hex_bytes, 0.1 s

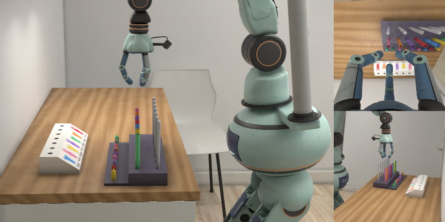R -84 331 1623, -1 100 0, -45 0 -89, 33, tips 0 -25 147, 21 12 147, -21 12 147. Base. Camera 558, 0 26 97, 100 -2 0

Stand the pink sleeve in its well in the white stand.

7FF801841800800800C52800800800800800800800800800800800800
